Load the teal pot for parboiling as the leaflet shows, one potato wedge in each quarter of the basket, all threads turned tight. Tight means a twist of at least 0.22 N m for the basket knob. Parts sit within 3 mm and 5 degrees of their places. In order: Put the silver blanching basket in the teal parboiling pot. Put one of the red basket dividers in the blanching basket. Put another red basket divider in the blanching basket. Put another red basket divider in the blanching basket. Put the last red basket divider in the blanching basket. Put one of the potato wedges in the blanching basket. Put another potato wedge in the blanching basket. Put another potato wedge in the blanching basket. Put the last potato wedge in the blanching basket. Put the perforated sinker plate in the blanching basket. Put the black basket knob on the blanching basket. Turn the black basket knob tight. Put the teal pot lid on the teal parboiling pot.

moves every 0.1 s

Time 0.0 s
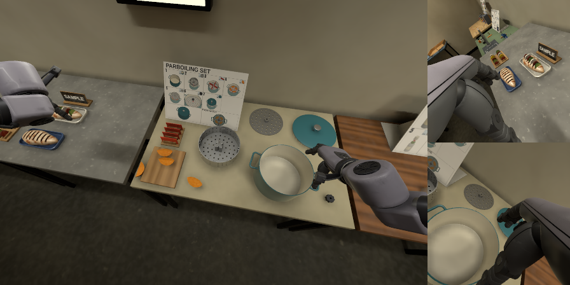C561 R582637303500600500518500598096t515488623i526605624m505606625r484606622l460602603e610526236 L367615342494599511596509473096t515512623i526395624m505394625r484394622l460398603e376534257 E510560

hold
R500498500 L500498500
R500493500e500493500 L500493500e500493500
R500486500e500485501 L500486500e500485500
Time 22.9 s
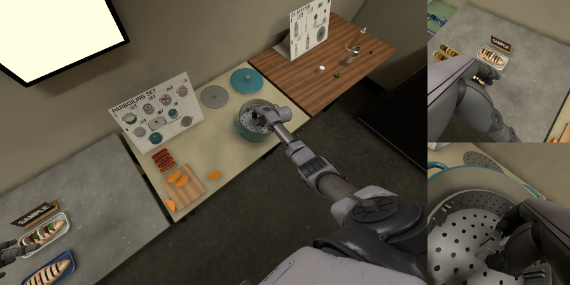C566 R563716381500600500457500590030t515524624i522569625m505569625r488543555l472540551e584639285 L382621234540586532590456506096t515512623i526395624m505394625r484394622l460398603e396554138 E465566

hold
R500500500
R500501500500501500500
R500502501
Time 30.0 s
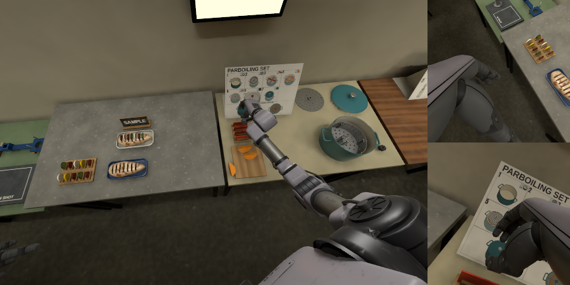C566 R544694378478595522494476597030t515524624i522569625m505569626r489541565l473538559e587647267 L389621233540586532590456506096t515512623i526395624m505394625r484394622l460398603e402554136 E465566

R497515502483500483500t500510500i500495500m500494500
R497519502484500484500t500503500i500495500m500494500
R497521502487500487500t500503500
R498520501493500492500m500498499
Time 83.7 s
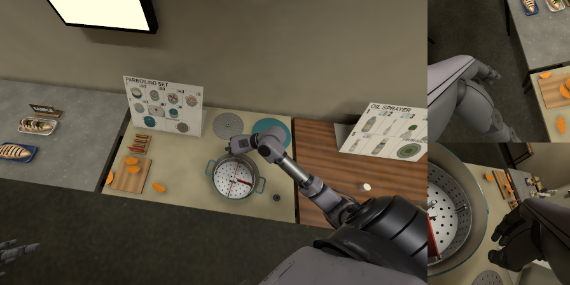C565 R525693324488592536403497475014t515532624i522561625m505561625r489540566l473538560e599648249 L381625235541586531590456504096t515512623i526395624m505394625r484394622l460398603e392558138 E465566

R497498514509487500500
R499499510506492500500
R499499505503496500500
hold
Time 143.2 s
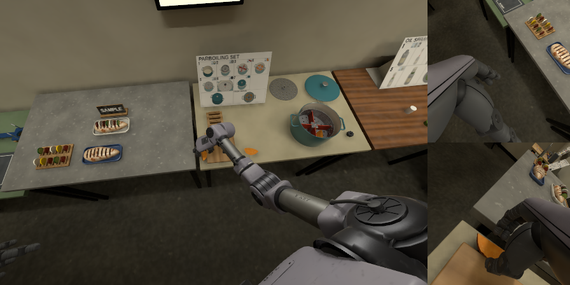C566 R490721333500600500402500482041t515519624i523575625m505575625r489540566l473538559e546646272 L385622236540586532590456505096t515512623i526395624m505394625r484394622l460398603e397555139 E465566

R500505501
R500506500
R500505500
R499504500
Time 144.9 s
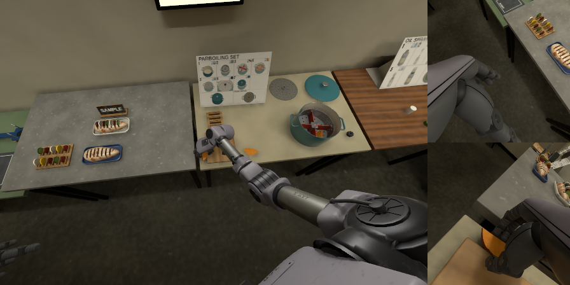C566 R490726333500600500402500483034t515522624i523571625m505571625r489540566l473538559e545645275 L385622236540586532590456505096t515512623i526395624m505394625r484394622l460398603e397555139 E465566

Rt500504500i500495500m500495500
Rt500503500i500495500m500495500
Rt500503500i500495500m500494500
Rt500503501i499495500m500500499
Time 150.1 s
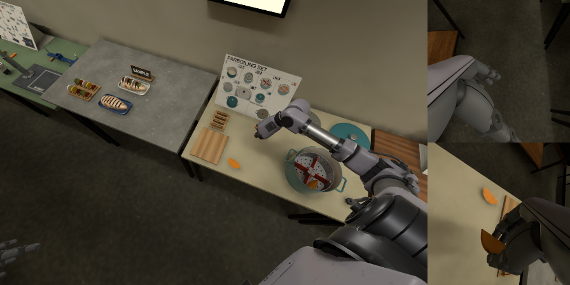C566 R565684349499588548425531441024t515527624i522565626m505565626r488543556l472540550e625618277 L388618234540586533590456507096t515512623i526395624m505394625r484394622l460398603e401552138 E465566

B495491509
hold
hold
hold
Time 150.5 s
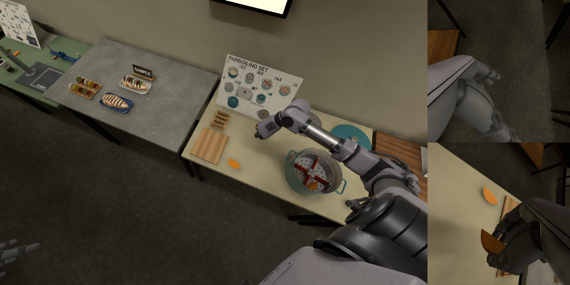C566 R561688348499588548424531442024t515527624i522565626m505565626r488543556l472540550e622622276 L383622235540586532590456505096t515512623i526395624m505394625r484394622l460398603e396555138 E465566

hold
hold
R512500494497497500500
R526501488494493500500
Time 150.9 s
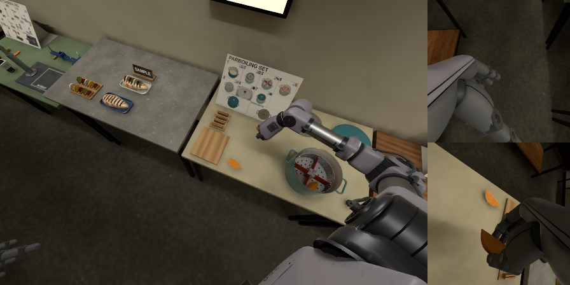C566 R565688346498589546426530439024t515527624i522565626m505565626r488543556l472540550e624619276 L383622235540586532590456505096t515512623i526395624m505394625r484394622l460398603e396555138 E465566

R540502483491490499500t501516496m500491497
R547502478489488499500t502518495i499490497m500490496
R551502477488487499500t502520494i499489497m500489496
R554502476487486499500t502521493i499489496m500488495
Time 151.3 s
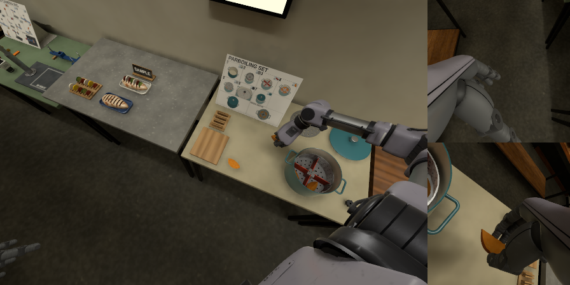C566 R585690337493595531439520423023t514527624i522565626m505565626r488543556l472540550e634597283 L383622235540586532590456505096t515512623i526395624m505394625r484394622l460398603e396556138 E465566

R554502475486486499500
R555502474486486499500
R554502474486486499500
R554504474486486499500
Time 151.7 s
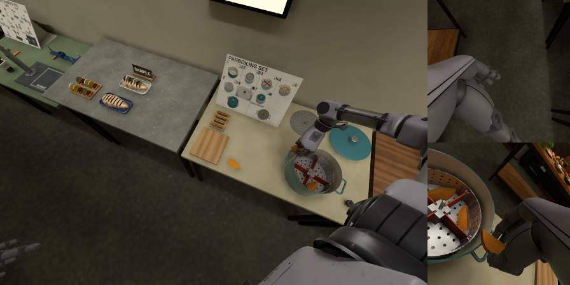C566 R608691325489599510457504410023t514527624i522565625m505565626r488543556l472540550e635588286 L383622235540586532590456505096t515512623i526395624m505394625r484394622l460398603e396556138 E465566

R549510477487487499500
R543517479489489499500
R526526486493493499500
R510532495
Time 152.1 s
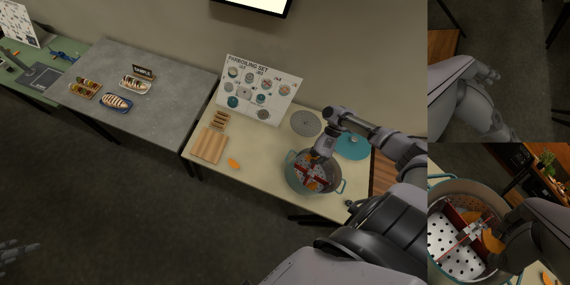C566 R623699318489599496469493405023t514527624i522565625m505565626r488543556l472540550e632603280 L383623235540586532590456505096t515512623i526395624m505394625r484394622l460398603e396555138 E465566

R500537498
R499536499
R499531500
R499524500
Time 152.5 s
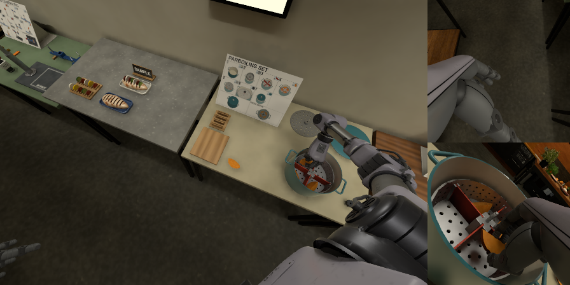C566 R623713317489599496469492405023t514527624i522565625m505565626r488543556l472540550e620621279 L383622235540586532590456505096t515512623i526395624m505394625r484394622l460398603e396555138 E465566

R499514500
R499506500
Rt503518495i499491498m500490496
Rt502515496i500493498m500492496
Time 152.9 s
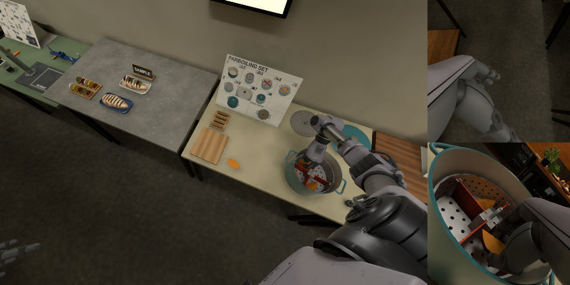C566 R622715317489599496469493405023t515527624i522565625m505565626r488543556l472540550e617624280 L383622235540586532590456505096t515512623i526395624m505394625r484394622l460398603e396555138 E465566

Rm500492497
hold
R499500500
hold
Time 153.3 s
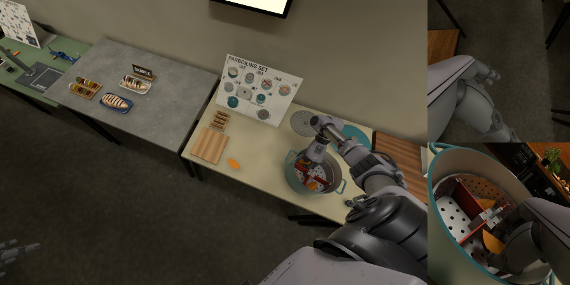C566 R622715317490599496469493405023t515527624i522565625m505566626r488543556l472540550e617624280 L383622235540586532590456505096t515512623i526395624m505394625r484394622l460398603e396555138 E465566

R499500499
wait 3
Rt501507498i500496499m500495498
Rt500501500i500499500m500499500
Rt500499500i500501500m500501500
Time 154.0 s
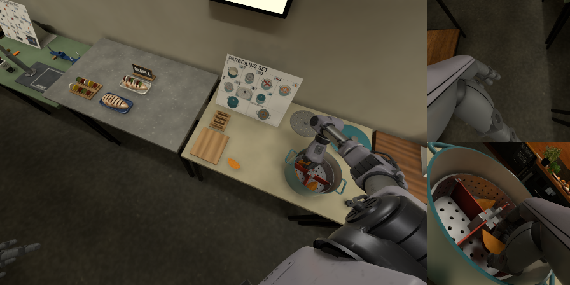C566 R622715317490599496469493405025t515526624i522566625m505566626r488543556l472540550e617624279 L383622235540586532590456505096t515512623i526395624m505394625r484394622l460398603e396555138 E465566

hold
Rt500500499i500501500m500501500
Rt500499500i500501500m500501500
Rt500498500i500502500m500502500
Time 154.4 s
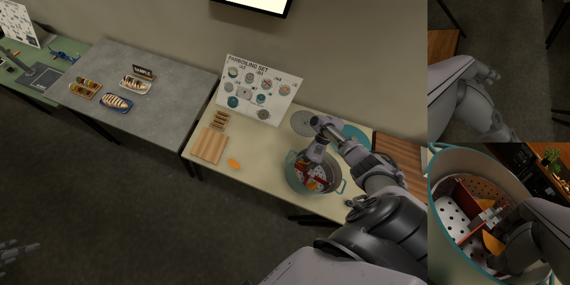C566 R622715317490599496469493405028t515525624i522567626m505567626r488543556l472540550e617624279 L383622235540586532590456505096t515512623i526395624m505394625r484394622l460398603e396555138 E465566

Ri500503500m500503500r500499502l500499502
R500499500t500500501r500499505l500499504
Rr500498507l500499504
Rm500500499r500498506l500499505
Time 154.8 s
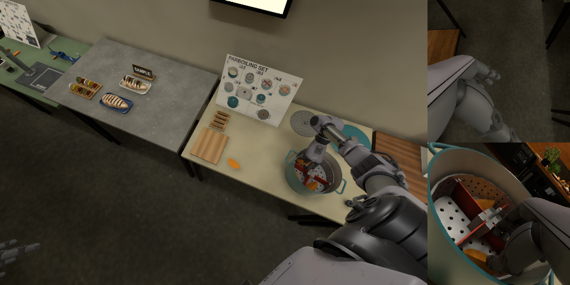C566 R622715317490599496469493405032t514523625i523570626m505570626r488541560l473539554e617624279 L383622235540586532590456505096t515512623i526395624m505394625r484394622l460398603e396555138 E465566

R500500500r500499505l500499504
R501493500l500499504
R501481501r500500502
R501468500
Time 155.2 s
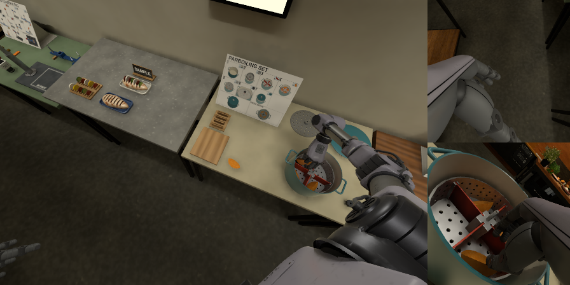C566 R622711317490599496469493405031t514524625i523570626m505570625r489540565l473538559e621620278 L383622235540586532590456505096t515512623i526395624m505394625r484394622l460398603e396555138 E465566

R500460500
R494459503502501497500
R483463509506502491500
R470474512509504485500
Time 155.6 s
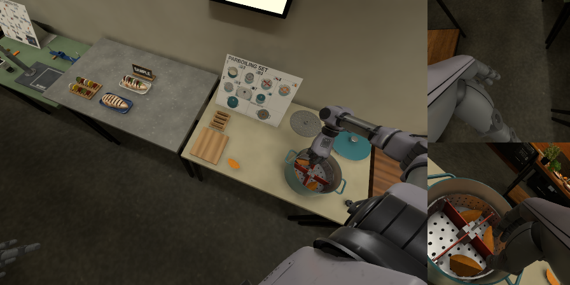C566 R619695319497600501468500405031t515524625i523570626m505570625r489540566l473538559e634598281 L383623235540586532590456505096t515512623i526395624m505394625r484394622l460398603e396556138 E465566

R461485515512505481500
R453493516514506481500
R447497518515507484500
R440497519515507488500
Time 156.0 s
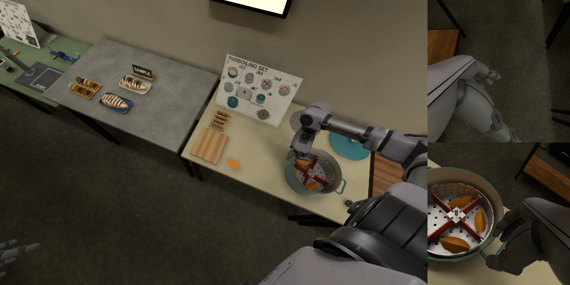C566 R601690327525595519463527411031t515524625i523570626m505570625r489540566l473538559e632605279 L383623235540586532590456505096t515512623i526395624m505394625r484394622l460398603e396555138 E465566

R439497516512507495500
R440498512510506500500
R440500509509505505500
R438503506507504508500
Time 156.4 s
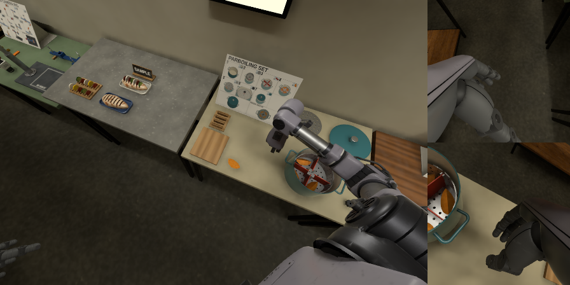C566 R575689333529591530456541420031t515524625i523570626m505570625r489540566l473538559e612632273 L383622235540586532590456505096t515512623i526395624m505394625r484394622l460398603e396555138 E465566

R440506503504505509500
R441511498499505511500
R445518491493506512500
R452525485487506513500
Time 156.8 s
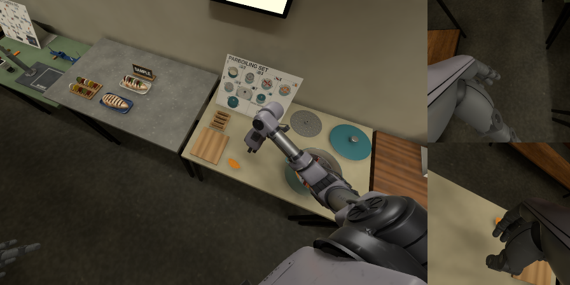C566 R550694332517595527444532424031t515524625i523570626m505570625r489540566l473538559e591644270 L383622235540586532590456505096t515512623i526395624m505394625r484394622l460398603e396555138 E465566

R456531479483505514500
R462533477481505514500
R467535479482505513500
R477532485486504509500
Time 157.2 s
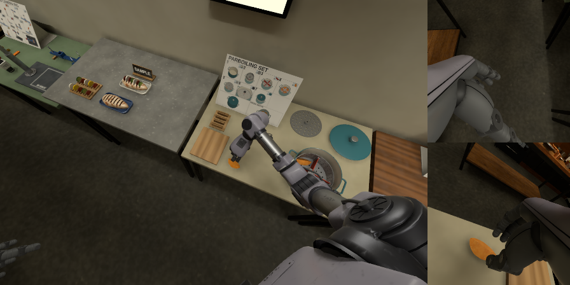C566 R532709322499600500434499425031t515524625i523570626m505570625r489540566l473538559e578648271 L383622235540586532590456505096t515512623i526395624m505394625r484394622l460398603e396555138 E465566

R488527492493502505500
R497518497498500502500
R500509498
R500501500
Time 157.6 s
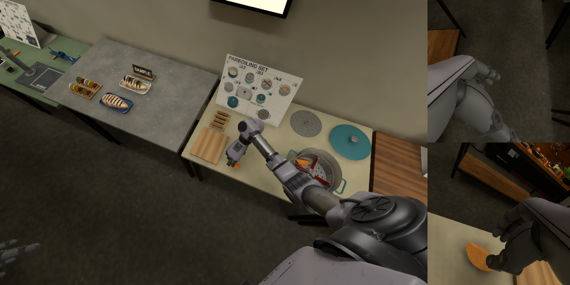C566 R529717319494600493434491426031t515524625i523570626m505570625r489540566l473538559e573648272 L383622235540586532590456505096t515512623i526395624m505394625r484394622l460398603e396555138 E465566

hold
hold
hold
R500509500t500499500i500501500m500501500
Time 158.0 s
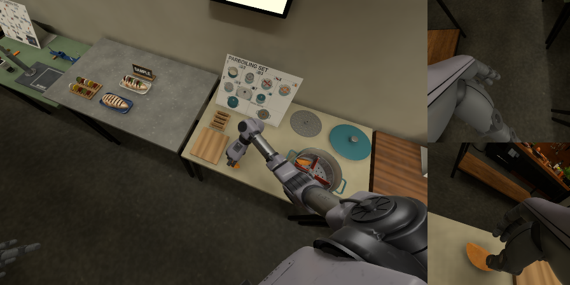C566 R529717320494600494434492426031t515524625i523570626m505570625r489540566l473538559e573648272 L383622235540586532590456505096t515512623i526395624m505394625r484394622l460398603e396555138 E465566

R500518500t500496500i500504500m500504500
R500519499t500492500i501507500m500508500
R500516499t501492500i501508500m500508500
R500513500
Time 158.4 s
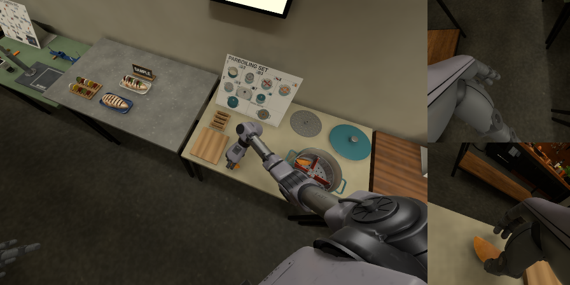C566 R529725319494600493434491426047t515516625i523578626m505578625r489540566l473538559e569648274 L383622235540586532590456505096t515512623i526395624m505394625r484394622l460398603e396555138 E465566

R500511500
R500511500
R500511500
hold
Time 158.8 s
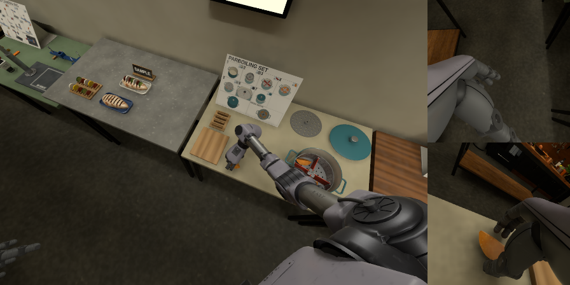C566 R529729320494600493434491426049t516515625i523579626m505579625r489540566l473538559e567647276 L383622235540586532590456505096t515512623i526395624m505394625r484394622l460398603e396555138 E465566

R500502500
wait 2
Rt500505500i500496500m500497500
Rt500507500i500495500m500495500
Ri500495500m500495500
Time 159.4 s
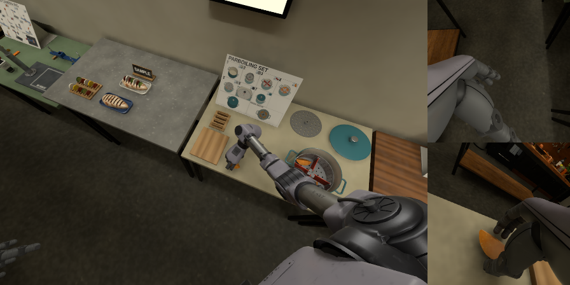C566 R529729320495600494434492426044t515518625i523576626m505577625r489540566l473538559e566647275 L383622235540586532590456505096t515512623i526395624m505394625r484394622l460398603e396555138 E465566

Rt500506500i499494500m500495500
Rt500505500i499494500m500495500
Rt500505499i499494499m500495500
Rt500501499i500499499m500495500
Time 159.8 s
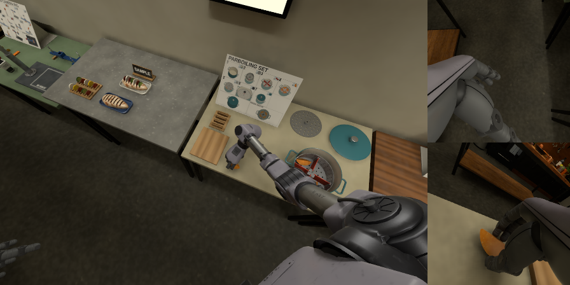C566 R529730320495600494434492426034t515522625i523571626m505570625r489540566l473538559e566647275 L383622235540586532590456505096t515512623i526395624m505394625r484394622l460398603e396555138 E465566

Rm500498500
Rt501510499i500496500m500497499r500500499
Rt501511499i500495500r500500498l500500498
R500495500t501511498r500500497
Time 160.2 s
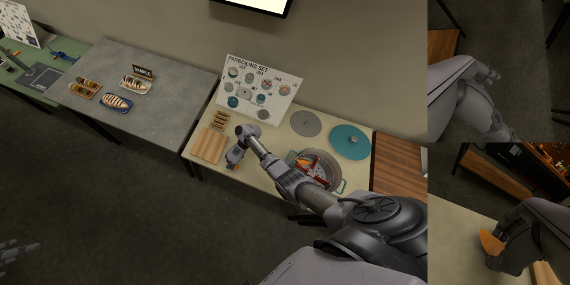C566 R529730320494600494434492426032t515523625i522570626m505570625r489540565l473538559e566647276 L383622235540586532590456505096t515512623i526395624m505394625r484394622l460398603e396555138 E465566

R500485500t500511498i499494499m500494498r500500497l500500497
R503473501501500500500t500511497i499492498m500493498r500500497
R509462505504499500500t501510498i499491498l500500498
R521458509508499499500t501511497m500494498r500501498l500501498
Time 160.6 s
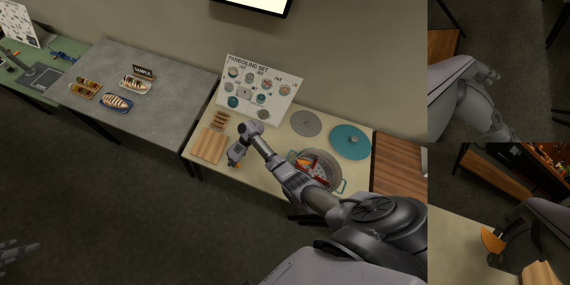C566 R530719320495600497434494425025t515527624i522568625m505567625r489540561l473538556e574648272 L383622235540586532590456505096t515512623i526395624m505394625r484394622l460398603e396555138 E465566

R533460515513499498500t501513497i499491498m500493498r500501498
R542462519517498498500t502515497r500501498l500501498
R544463521519498498500t502516496i499490497m500492497r500501498
R542464520518498498500t502517495i499489497m500491497l500501498
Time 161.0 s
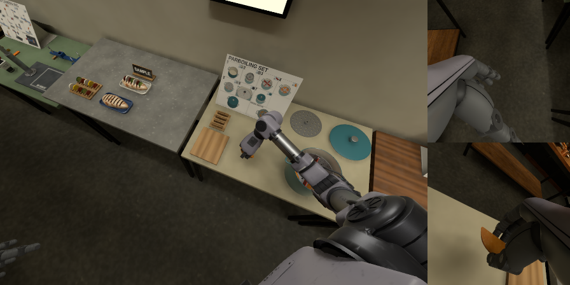C566 R547702329498598520436514425025t515527624i522567625m505567625r488541559l473539553e598642270 L383622235540586532590456505096t515512623i526395624m505394625r484394622l460398603e396556138 E465566

R539466519517498498500t502518495r500501498
R533472516514498498500t502519495i499488497
R525480511510498499500t502520494m500490496
R514488507506499500500
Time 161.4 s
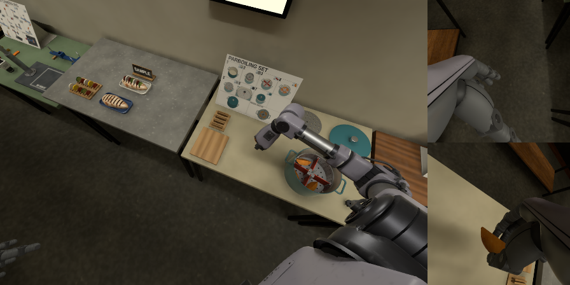C566 R561689336500592540439532428024t515527624i522567626m505567625r488542557l472540552e621624273 L383622235540586532590456505096t515512623i526395624m505394625r484394622l460398603e396556138 E465566

hold
hold
R500500500t503520494i499488496r500501499l500501499
hold
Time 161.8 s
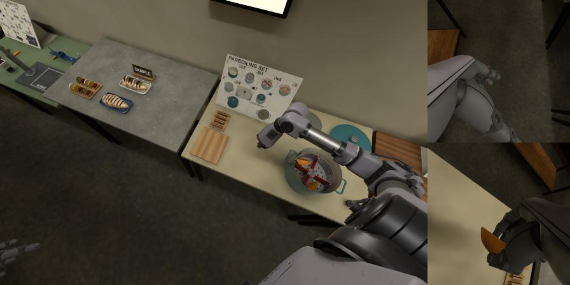C566 R562688337500591542439533428024t515528624i522567625m505566625r488543557l472540552e623621274 L383622235540586532590456505096t515512623i526395624m505394625r484394622l460398603e396555138 E465566

hold
B500497498
B500488492
B500475484
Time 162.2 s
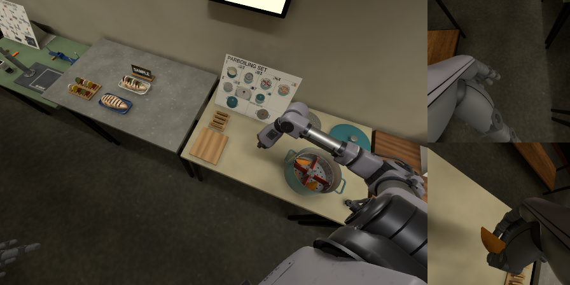C566 R564688337500591542438533429024t515527624i522567625m505566625r488543556l472541551e625621274 L384622236540586531590456505096t515512623i526395624m505394625r484394622l460398603e397555140 E465566

B500462477
B499452471
B498444466
B498439462
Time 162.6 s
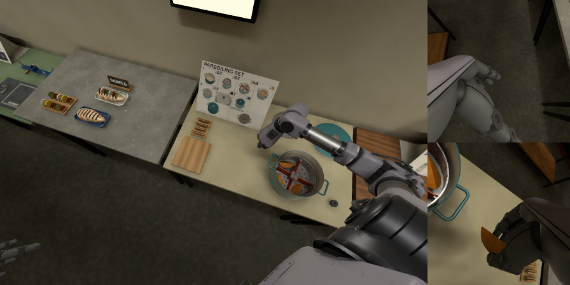C566 R567687338500591542438533429024t515527624i522567625m505566625r488543556l472541551e628619274 L387621237541586531590456504096t515512623i526395624m505394625r484394622l460398603e399554141 E465566

B498436460
B499439462
B499443465
B499450469
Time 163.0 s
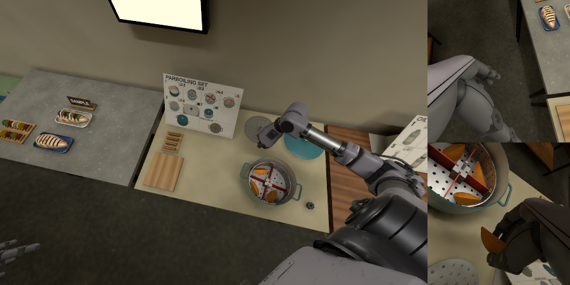C566 R567686339500591542438533429024t515527624i522566625m505566625r488543556l472541551e627619276 L387621238540586531590456505096t515512623i526395624m505394625r484394622l460398603e399554141 E465566

B499458474
B499470481
B500483489
R498500499500500499500
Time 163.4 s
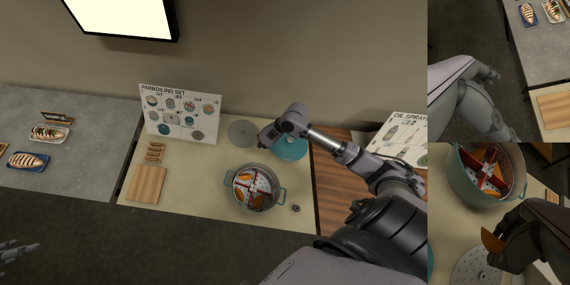C566 R563688342500591542439533428024t515527624i522566625m505566625r488543556l472541551e624620279 L384622239540586532590456505096t515512623i526395624m505394625r484394622l460398603e396555143 E465566

hold
hold
R501500500
R501500500
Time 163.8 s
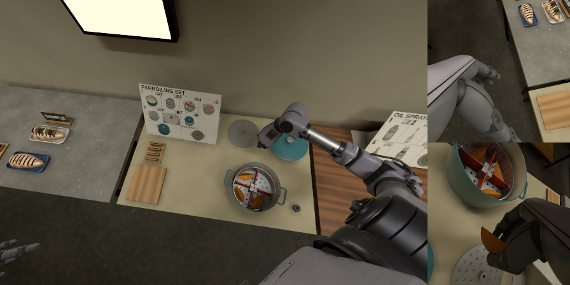C566 R562688341500591542439534428024t515527624i522567625m505566625r488543556l472541551e623621278 L383622239540586532590456506096t515512623i526395624m505394625r484394622l460398603e396555142 E465566

hold
hold
hold
R500501487495500499500
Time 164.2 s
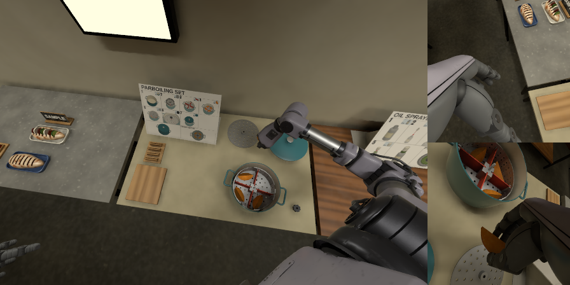C566 R562688341500591541439533428024t515527624i522566625m505566625r488543556l472541551e623621278 L383622239540586532590456506096t515512623i526395624m505394625r484394622l460398603e396555142 E465566

R500502471489500498500
R501503457483501497500
R501503448479501496500
R501504442476501496500
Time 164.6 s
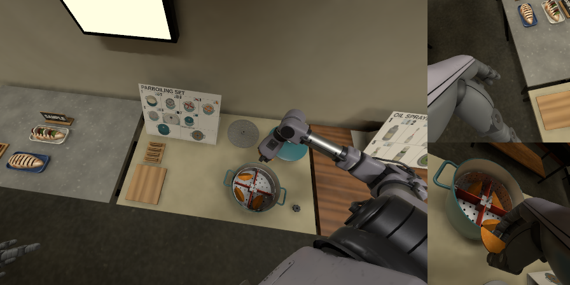C566 R562689320505598517440516422024t515527624i522567625m505566625r488543556l472541551e624621276 L383622239540586532590456506096t515512623i526395624m505394625r484394622l460398603e396555142 E465566

R501505441476501496500
R501509442476501496500
R500514447478501497500i499487496m500491497
R500524466485501498500
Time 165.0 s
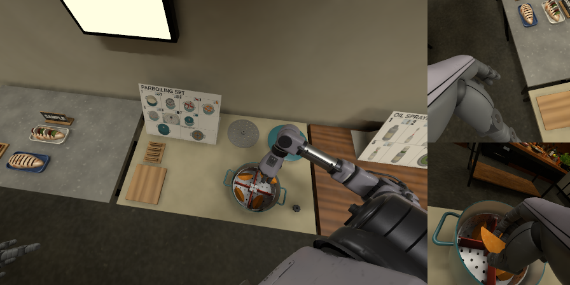C566 R563694296510598485439494421024t515527624i522566625m505566625r488543556l472541551e622627268 L383622239540586532590456506096t515512623i526395624m505394625r484394622l460398603e396555142 E465566

R500533486
R499537497498500500500
R500536498
R500531500
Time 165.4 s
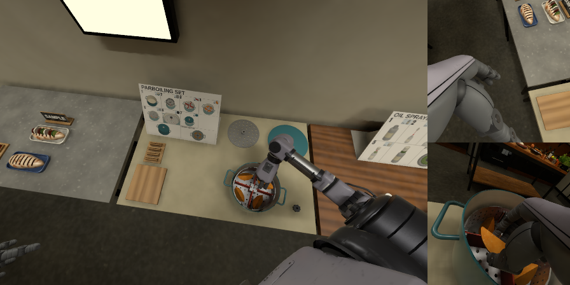C566 R563710294510598481438491422024t515527624i522566625m505566625r488543556l472541551e610638260 L383622239540586532590456506096t515512623i526395624m505394625r484394622l460398603e396555142 E465566

R500525500
R499514500
hold
hold
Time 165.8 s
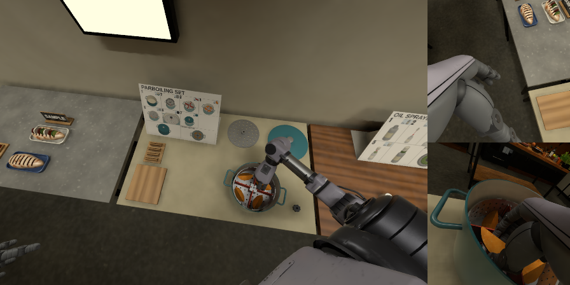C566 R563715294510598482439492422024t515527624i522566625m505566625r488543556l472541551e605642259 L383622239540586532590456506096t515512623i526395624m505394625r484394622l460398603e396555142 E465566

hold
R500500500t502515496i499490497m500493498
Rt501505499i500497499m500498499
Rt500499500i500501500m500501500
hold
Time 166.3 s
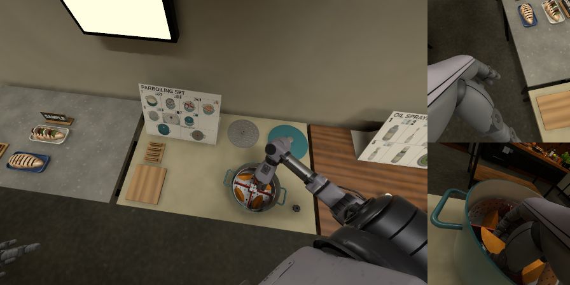C566 R563715294510598482438492422027t515526624i522568625m505567625r488543556l472541551e605642258 L383622239540586532590456506096t515512623i526395624m505394625r484394622l460398603e396555142 E465566

Ri500501500m500501500
Rt500499500
Ri500501500m500501500
Rt500498500i500501500r500498504l500498504
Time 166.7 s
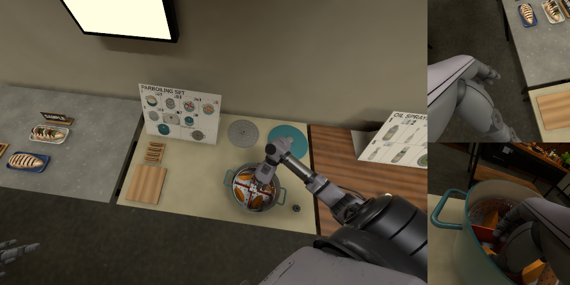C566 R563715294510598482438492422029t515525624i522569625m505568625r488543556l472541551e605642258 L383622239540586532590456506096t515512623i526395624m505394625r484394622l460398603e396555142 E465566

Ri500501500m500501500r500499505l500499504
R500499500m500501500r500499505l500499504
R500497500r500499505l500499504
R501487500r500499505l500499504
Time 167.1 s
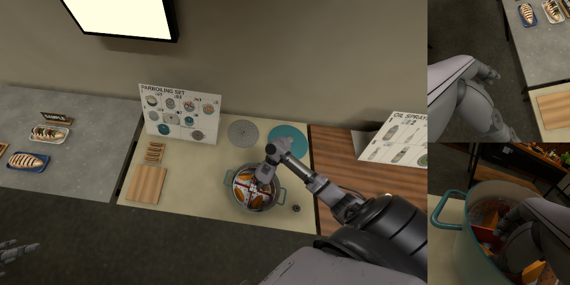C566 R563714294510598482438492422031t515524624i522570625m505570625r489541562l473539556e605641259 L383622239540586532590456506096t515512623i526395624m505394625r484394622l460398603e396555142 E465566

R500475500r500499504l500499503
R501465501
R500461502500501500500
R499463511504507501500
